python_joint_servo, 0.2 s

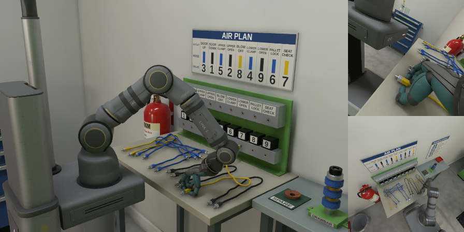R joints 30 43 -13 100 25 79 -139, 301 -162 848, -34 2 -94, 3 100 1, 11, tips 15 22 90, 15 54 92, 5 37 62. Torso joints 553. Base. Camera -360 -957 1426, 58 76 -28, 80 -61 0
arm.servo_j([0.531, 0.751, -0.220, 1.752, 0.439, 1.379, -2.424])
arm.gripper.move(0.011)
arm.move_thumb(0.015, 0.022, 0.090)
arm.move_index(0.015, 0.054, 0.092)
arm.move_middle(0.005, 0.037, 0.062)
torso.move(0.553)
base.move(0.000, 0.000, 0.000)

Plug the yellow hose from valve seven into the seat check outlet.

arm.servo_j([0.527, 0.749, -0.222, 1.755, 0.436, 1.371, -2.420])
arm.gripper.move(0.013)
arm.move_thumb(0.014, 0.022, 0.090)
arm.move_index(0.014, 0.057, 0.092)
arm.move_middle(0.005, 0.037, 0.063)
